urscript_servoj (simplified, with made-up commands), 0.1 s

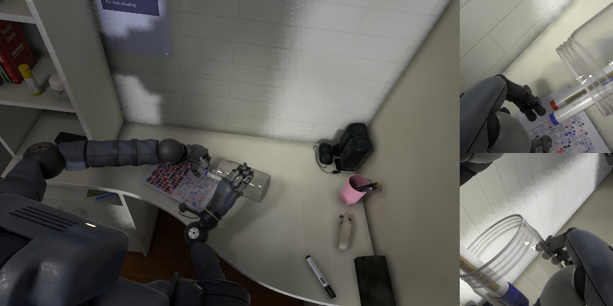R joints -6 13 -24 114 -97 -61 71, 505 -272 140, 68 -69 -27, 37 -1 93, 93, tips 14 -10 124, 21 101 126, 4 96 126, -13 95 122, -27 95 107. L joints 77 7 -91 83 50 -59 65, 562 -132 88, -7 -14 -99, -92 39 1, 26, tips 15 -27 124, 24 -67 125, 6 -68 125, -10 -41 66, -21 -39 60. Torso joints 627. Camera -19 -201 957, 61 -2 -79, 8 -99 9
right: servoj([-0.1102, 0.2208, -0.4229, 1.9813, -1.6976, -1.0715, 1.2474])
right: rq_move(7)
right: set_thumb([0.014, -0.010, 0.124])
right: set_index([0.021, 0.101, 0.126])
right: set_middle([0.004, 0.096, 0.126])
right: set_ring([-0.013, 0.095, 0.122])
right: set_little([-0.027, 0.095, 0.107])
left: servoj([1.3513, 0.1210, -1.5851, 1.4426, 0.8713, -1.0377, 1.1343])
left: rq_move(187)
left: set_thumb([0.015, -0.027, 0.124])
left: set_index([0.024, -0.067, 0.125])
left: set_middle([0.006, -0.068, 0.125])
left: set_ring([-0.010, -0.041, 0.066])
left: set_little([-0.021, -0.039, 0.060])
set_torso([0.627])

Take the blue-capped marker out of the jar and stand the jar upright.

right: rq_move(47)
right: set_thumb([0.013, 0.003, 0.126])
right: set_index([0.021, 0.097, 0.127])
right: set_middle([0.004, 0.089, 0.125])
right: set_ring([-0.013, 0.092, 0.122])
left: servoj([1.3692, 0.0878, -1.5965, 1.4461, 0.8565, -1.0780, 1.1374])
